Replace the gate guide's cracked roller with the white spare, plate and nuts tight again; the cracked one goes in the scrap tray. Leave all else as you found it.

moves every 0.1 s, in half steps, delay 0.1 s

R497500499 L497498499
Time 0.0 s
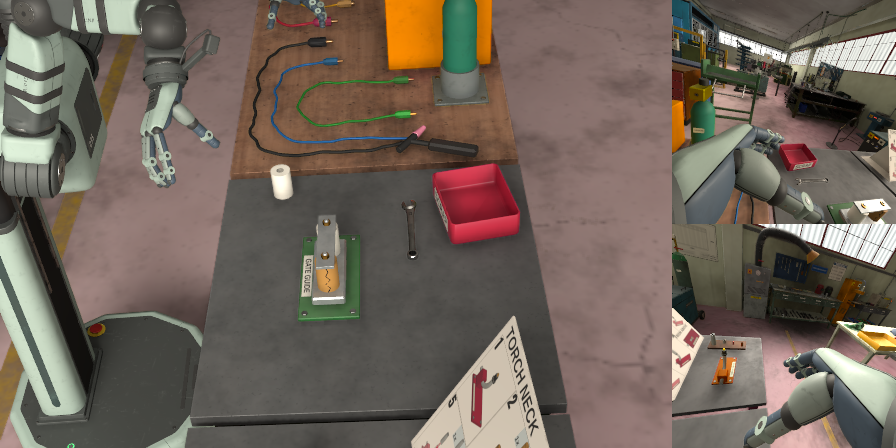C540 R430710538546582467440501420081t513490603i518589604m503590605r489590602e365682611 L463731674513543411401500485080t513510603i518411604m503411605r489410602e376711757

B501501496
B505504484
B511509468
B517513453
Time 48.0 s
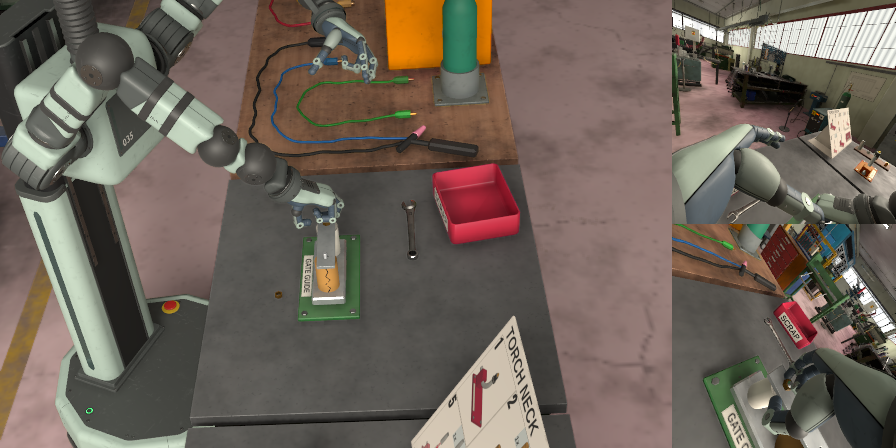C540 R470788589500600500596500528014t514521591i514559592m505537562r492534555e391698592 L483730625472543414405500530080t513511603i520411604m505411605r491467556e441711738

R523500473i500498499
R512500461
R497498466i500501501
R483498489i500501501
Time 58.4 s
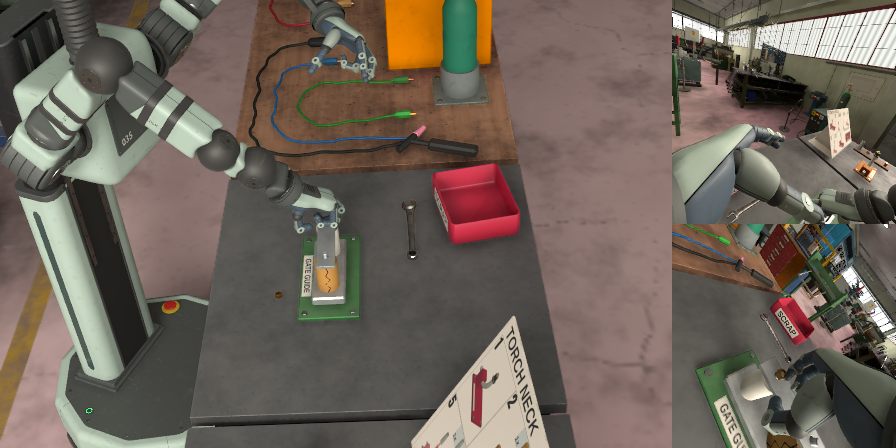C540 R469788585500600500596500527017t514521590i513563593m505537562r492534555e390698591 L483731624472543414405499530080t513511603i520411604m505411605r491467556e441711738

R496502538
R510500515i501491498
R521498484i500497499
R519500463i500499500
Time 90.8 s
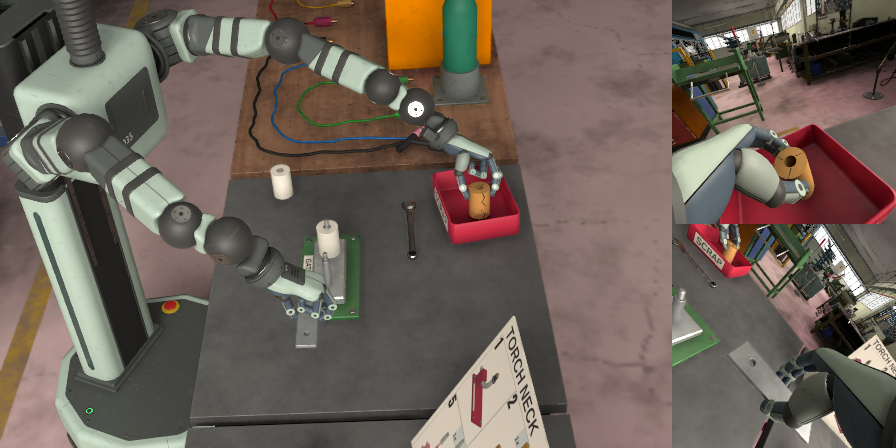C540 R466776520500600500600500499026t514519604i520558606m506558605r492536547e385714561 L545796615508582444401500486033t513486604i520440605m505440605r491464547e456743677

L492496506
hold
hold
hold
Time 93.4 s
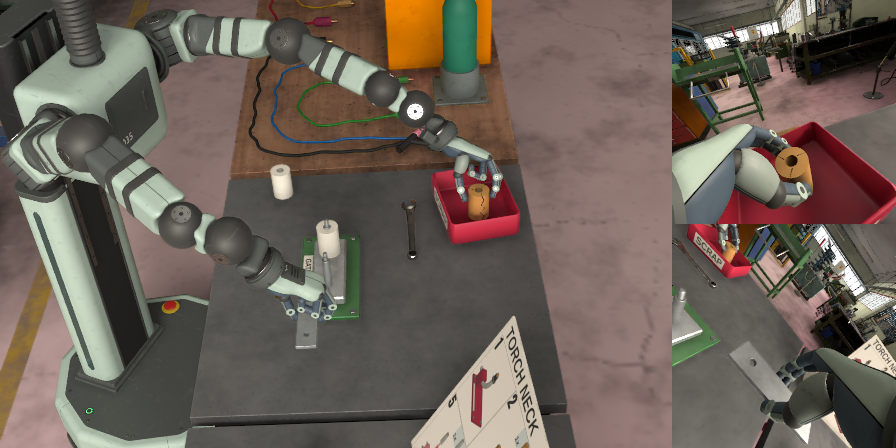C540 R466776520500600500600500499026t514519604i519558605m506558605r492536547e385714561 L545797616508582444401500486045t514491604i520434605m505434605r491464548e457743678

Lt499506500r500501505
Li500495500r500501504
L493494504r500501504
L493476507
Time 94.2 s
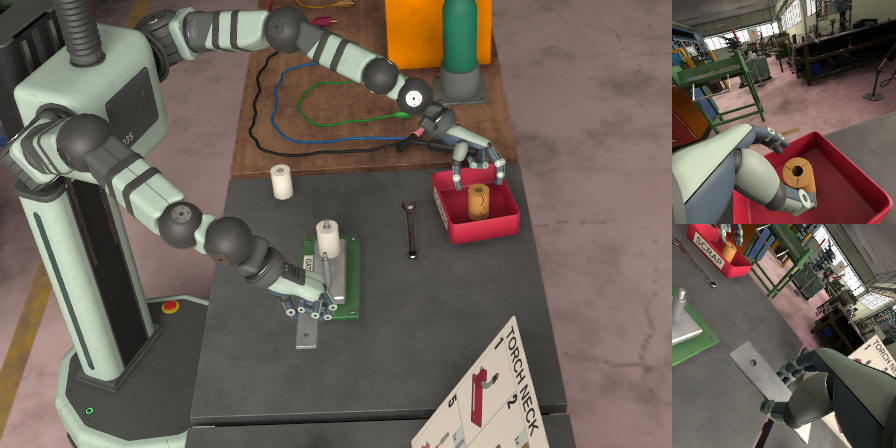C540 R466776520500600500600500499026t514519604i519558605m506558605r492536547e385714561 L544786617508582443401500486063t512498604i520423606m505423605r491466555e456732682

L435436536500518500500
L414466537500526500500
L403488538500530500500
L397500537503532501500
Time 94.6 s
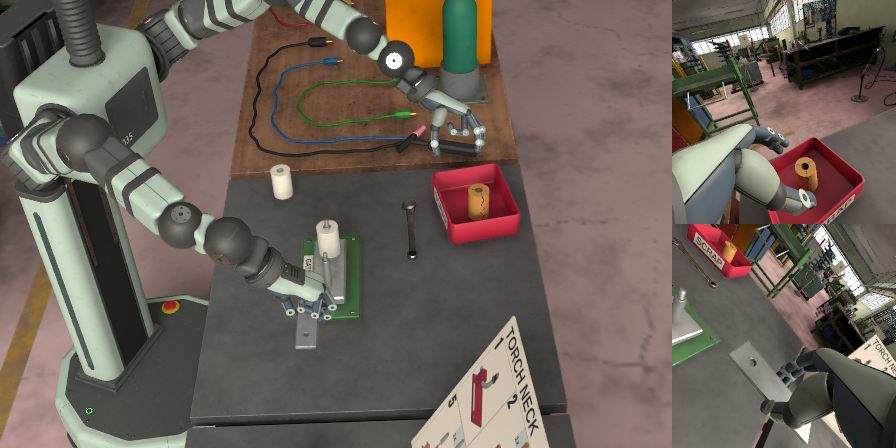C540 R466776520500600500600500499026t514519604i519558605m506558605r492536547e385714561 L529774624501582443400501500062t512498604i520423606m505423605r491466555e453716702

L398500534503530501500
L395500533501530502500
L398500534501530502500
L399500536501532502500e481494573
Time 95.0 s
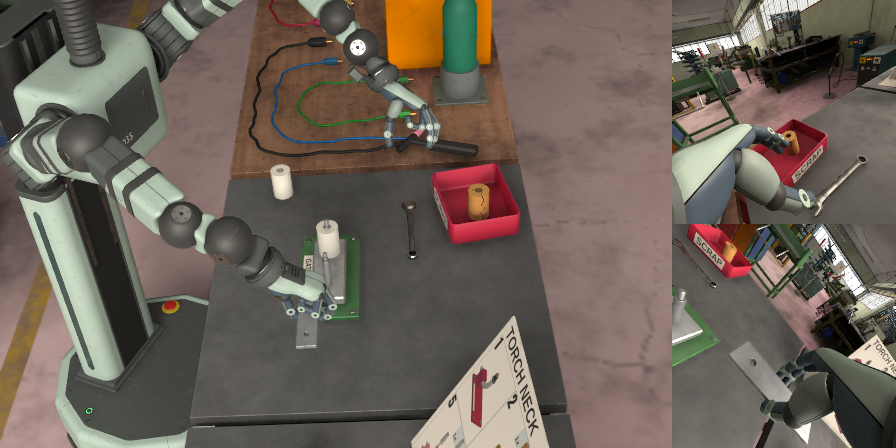C540 R466776520500600500600500499026t514519604i519558605m506558605r492536547e385714561 L507774631488583445402501522062t512498604i520423606m505423605r491466555e448710719

L399500536501530502500e479500569
L396498535500530500500e476502566
L398498534502530499500
L398498534503530501500
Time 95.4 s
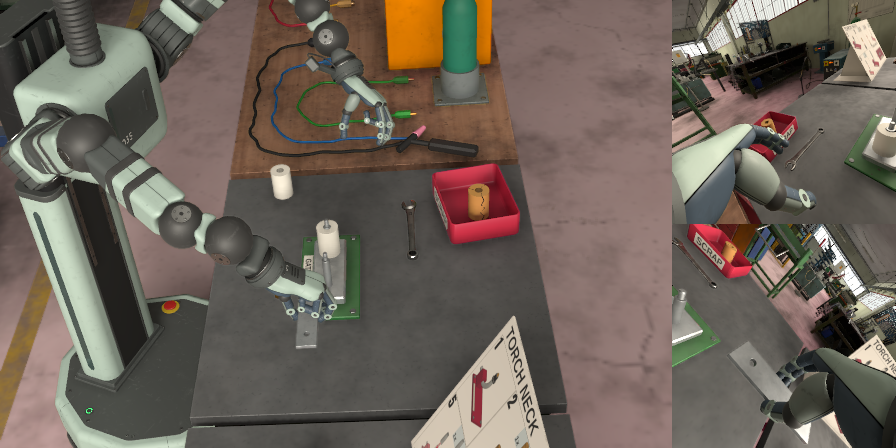C540 R466776520500600500600500499026t514519604i519558605m506558605r492536547e385714561 L485774638477583449410501543062t512498604i520423606m505423605r491466555e442710734

L399500533501530502500
L399500533501532502500
L404506532501530502500
L427528524500522500500
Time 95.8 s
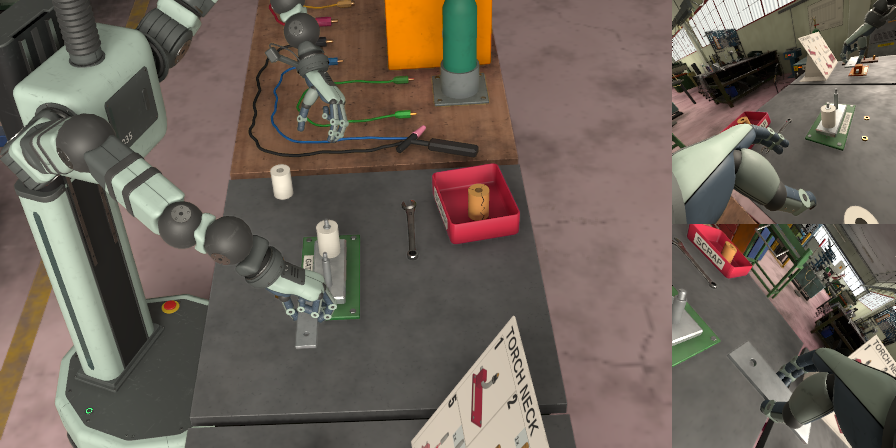C540 R466776520500600500600500499026t514519604i519558605m506558605r492536547e385715561 L464775645466584457422500562062t512498604i520423606m505423605r491466555e436712746

Rt500521494i500489497m498490496 L457548514500512500500
L480542506
L492526503
L497510502
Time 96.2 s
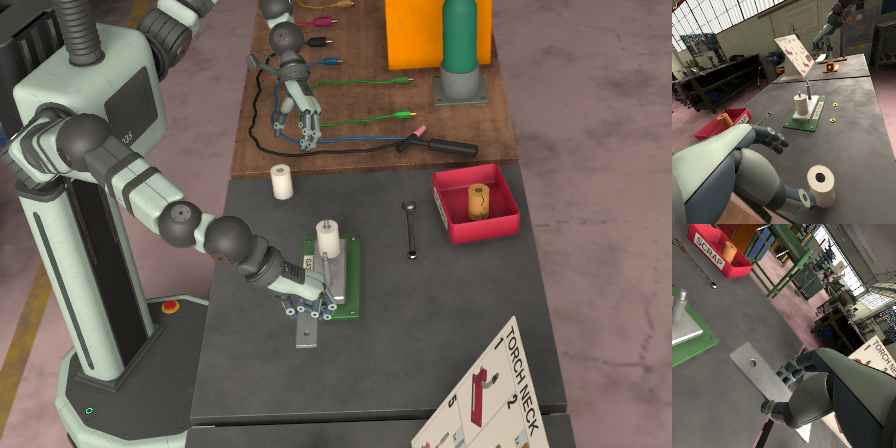C540 R466777520500600500600500499026t512519604i520557605m505558605r492536547e385715561 L456783648463584460427500568062t512498604i520423606m505423605r491466555e438716747

hold
L498498501
hold
hold
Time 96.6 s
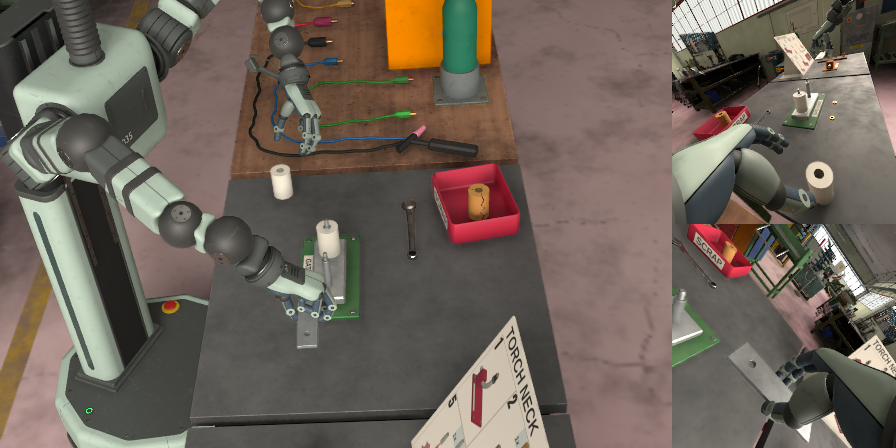C540 R466776520500600500600500499026t512519604i520557605m504558605r492536547e385714561 L455784648463584460426500568062t512498604i520423606m505423605r491466555e438716747

Rt503521494
hold
L500500500
hold
hold
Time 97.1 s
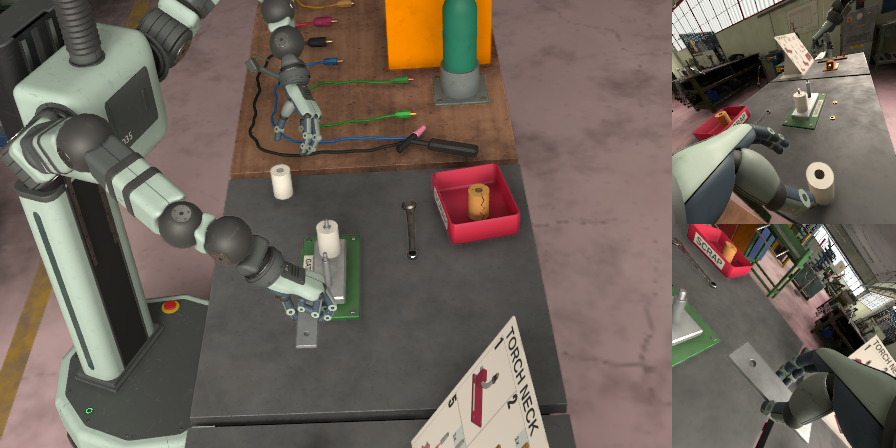C540 R466776520500600500600500499026t513519604i520557605m504557605r492536547e385715561 L456784648463584460426500568062t512498604i520423606m505423605r491466555e438716747

hold
L492516496
L485534488
L479552483
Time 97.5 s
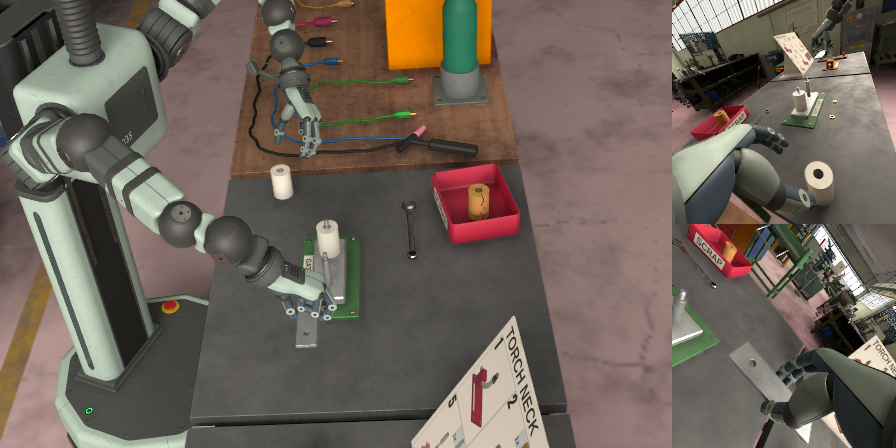C540 R466776520500600500600500499026t513519604i520557605m504557605r492536547e385715561 L455787646463584460426500568062t512498604i520423606m505423605r491466555e440716745

L476560478500502500500
L478550481
L485534488
L489522495e517516486
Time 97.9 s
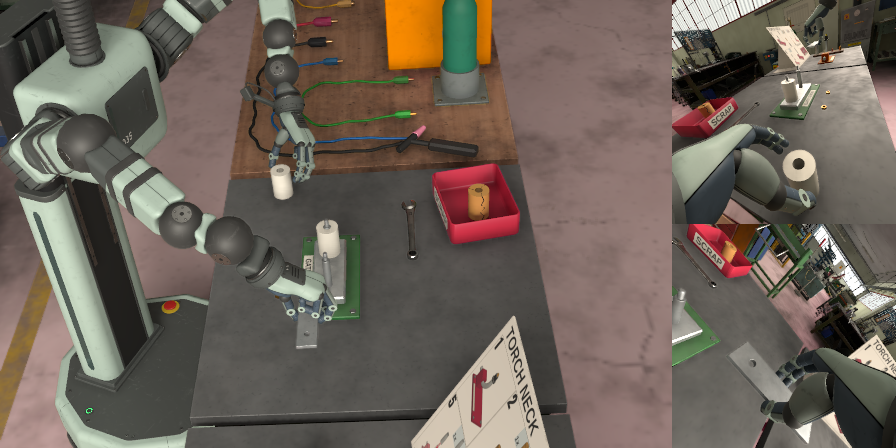C540 R466777520500600500600500499026t513519604i520557605m504557605r492536547e385714561 L451798642462584460427500568062t512498604i520423606m505423605r491466555e447719738

L492512496e512514490
L496506498
L498502501
hold
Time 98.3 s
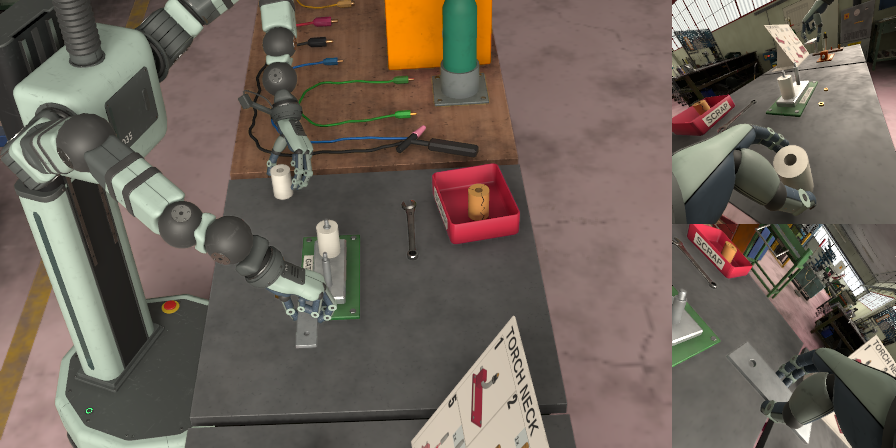C540 R466776520500600500600500499026t513519604i520557605m504557605r492536547e385715561 L450800641462584460427500568062t512498604i520423606m505423605r491466555e448721737

hold
Lt500498500i500501500m500502500
Lt500495500i500504500m500505500
L498498501t500495500
Lt500495500i500504500m500505500
Lt500495500i500504500m500505500
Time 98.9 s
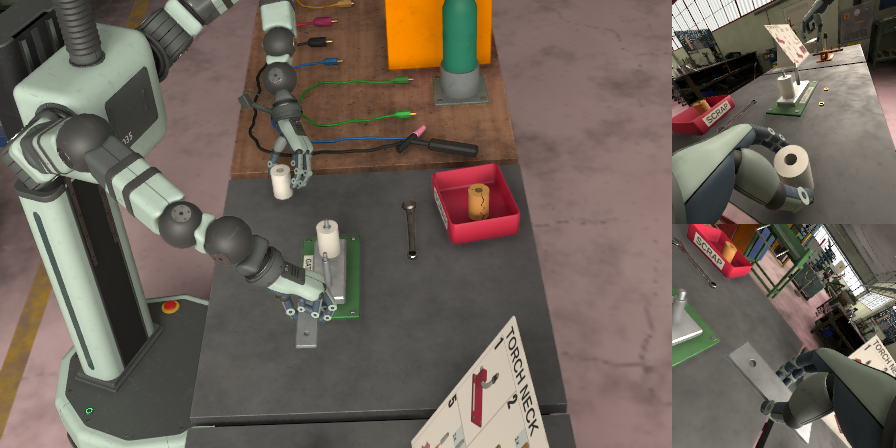C540 R466776520500600500600500499026t513519604i520557605m504557605r492536547e385715561 L450800641462584460427500568053t513493604i520427606m505428605r491466555e448721737

Lt500495500i500504500m500505500
Lt500495500i500504500m500505500
Lt500496500i500505500m500505500
Ri498488497m501491497 Lt500496500i500505500m500505500
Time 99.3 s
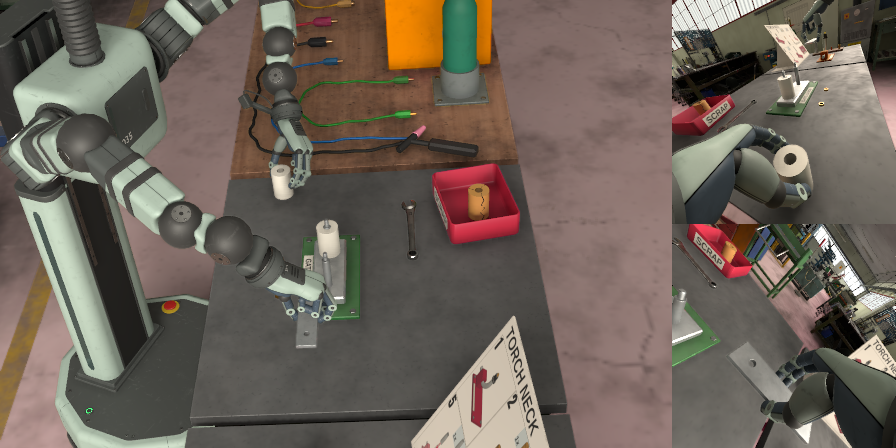C540 R466776520500600500600500499026t513519604i520557605m504557605r492536547e385715561 L450800641462584460427500568043t513488604i520432606m505434605r491466555e448721737

Lt500496500i500505500m500505500
Lt500496500i500505500m500505500
Lt500496500i500506500m500505500
Lt500501500i500506500m500500499
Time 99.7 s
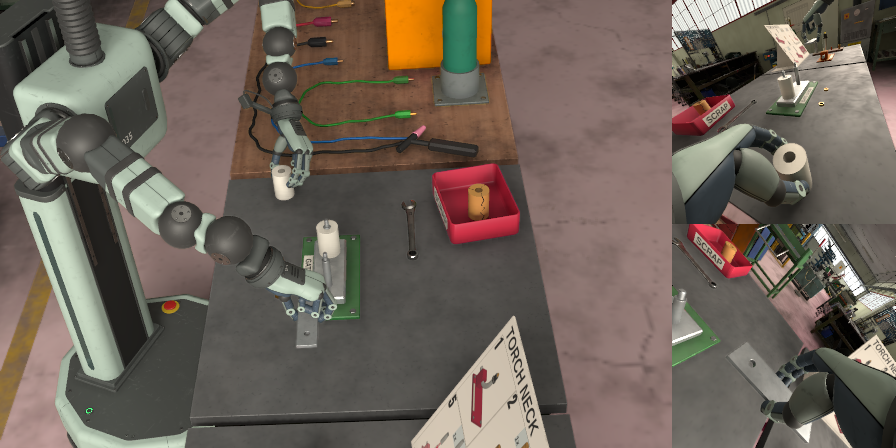C540 R466776520500600500600500499026t513519604i520557606m506558605r492536547e385715561 L450800641462584460427500568035t513486605i520438606m505438606r491466555e448721737

Lt500499500i500501500m500501500
Lt500492499i499503499m500504499
Lt501485497i499505498m500507498r500500497
Lt501484497i499506498
Li499507499m500508498
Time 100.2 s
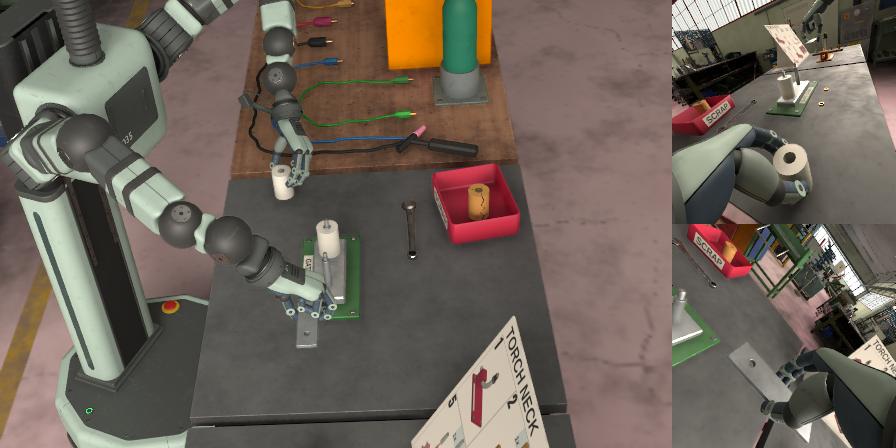C540 R466776520500600500600500499026t513519604i520557606m506558605r492536547e385715561 L450800641462584460427500568033t513485604i520439605m505439605r491466554e448721737

Lr500500498
Lt501485497r500500498
Lr500500498
Lt501484497i499508498m499509497r500500498
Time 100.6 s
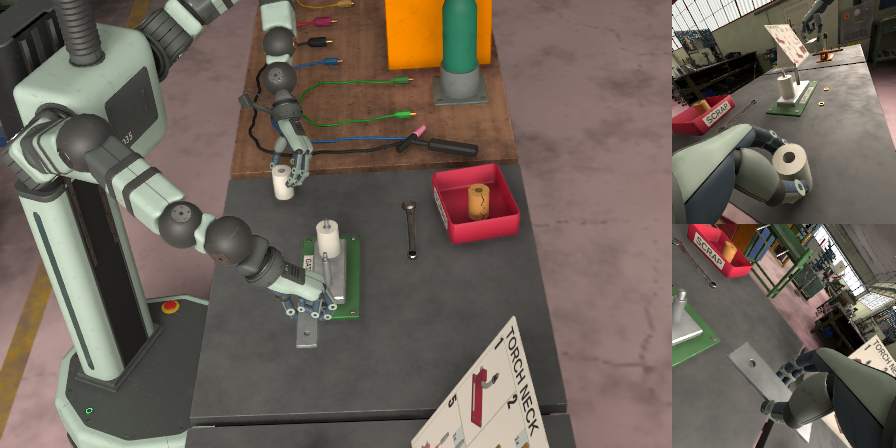C540 R466776520500600500600500499026t513519604i520557606m506558605r492536547e385715561 L450800641462584460427500568033t513485604i520439606m506439606r491466551e448721737

L498494501r500499498
L498488501500498500500r500499498
L498476501500496500500t501483497r500499498
L498462501500492500500
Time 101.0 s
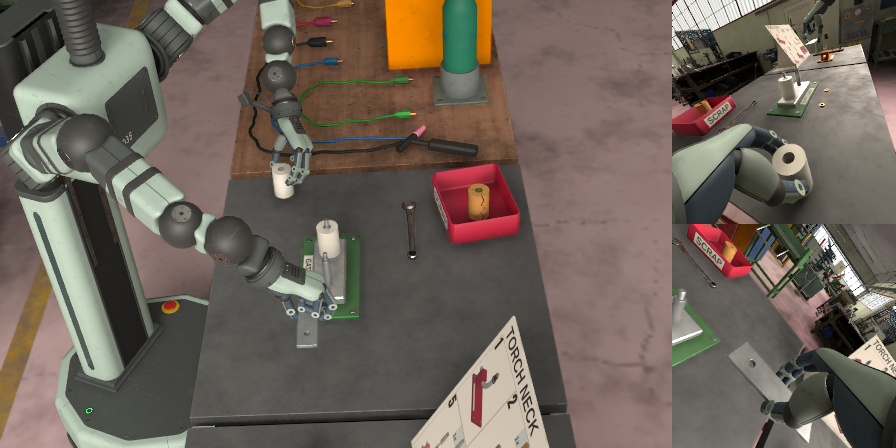C540 R466776520500600500600500499026t513519604i520557606m506558605r492536547e385715561 L450798641463584460426500567033t513485604i520440605m505440605r491465549e447719737

L497434502500488500500
L496410501500484500500r500499499
L500396493499480498500
L505398478502476499500
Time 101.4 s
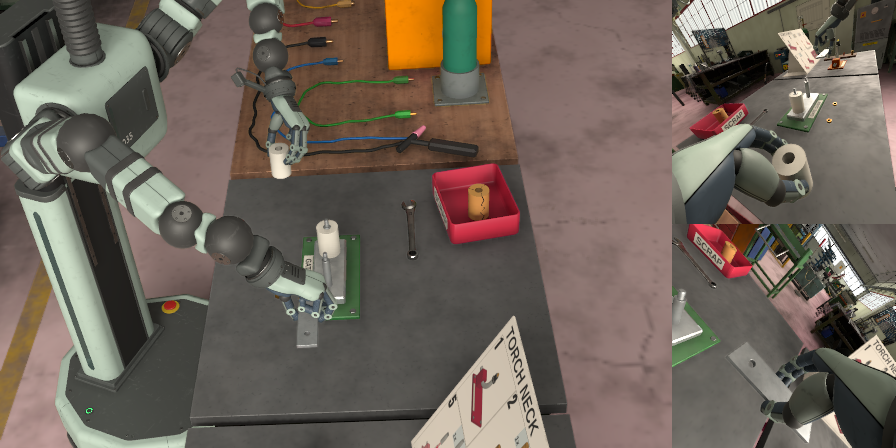C540 R466776520500600500600500499026t513519604i520557606m506558605r492536547e385714561 L450781641468584455419500558033t513485605i520440605m505440605r491464547e438708739

L515422447502476499500
L524452417500476500500
L529480399498478501500
L530494394500478500500
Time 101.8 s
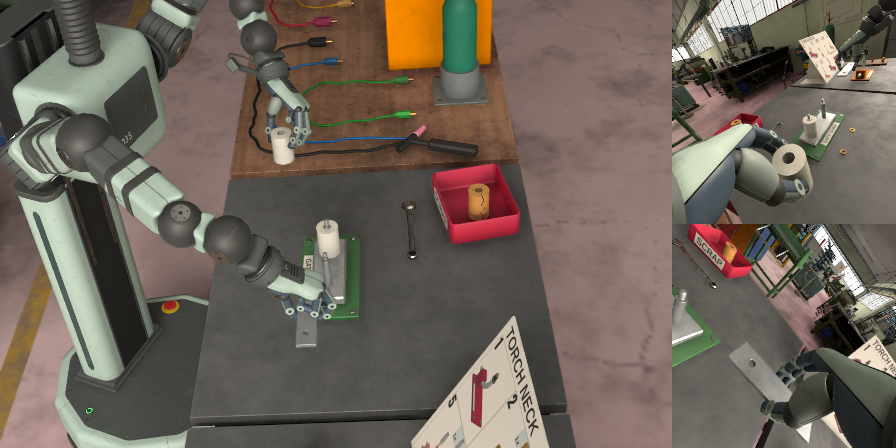C540 R466777520500600500600500499026t513519604i520557606m506558605r492536547e385715561 L455769625476584451410500544033t513485605i520440605m505440605r491464547e433696721

L529498395499480498500
L527498396499480498500
L528498398499480498500
L529498395497480499500
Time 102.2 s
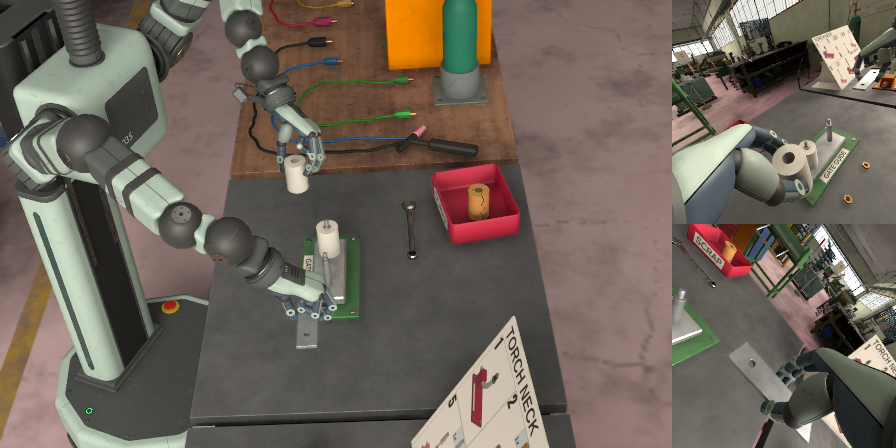C540 R466776520500600500600500499026t513519604i520557606m506558605r492536547e385714561 L462769602484584448405500530033t513485605i520440605m505440605r491464547e433694694

L530498394497478499500
L531498398500478500500
L531498398500480500500
L530498404499482498500t500483497i500507499
